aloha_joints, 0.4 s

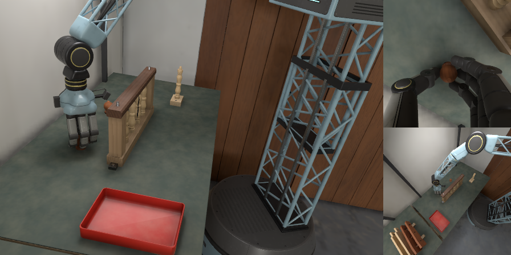R joints 5 88 24 60 -40 40 -80, 852 101 38, 0 0 -100, -31 95 0, 32, tips 0 -26 176, 30 16 176, 0 29 179, -30 15 176. Torso joints 810. Camera 772 954 571, -28 -83 -49, -96 25 13
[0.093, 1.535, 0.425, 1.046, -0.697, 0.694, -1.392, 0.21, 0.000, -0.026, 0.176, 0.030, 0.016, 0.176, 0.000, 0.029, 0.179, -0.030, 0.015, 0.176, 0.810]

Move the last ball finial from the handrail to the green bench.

[0.092, 1.537, 0.423, 1.046, -0.699, 0.689, -1.392, 0.23, 0.000, -0.027, 0.175, 0.030, 0.017, 0.176, 0.000, 0.032, 0.179, -0.030, 0.017, 0.176, 0.810]
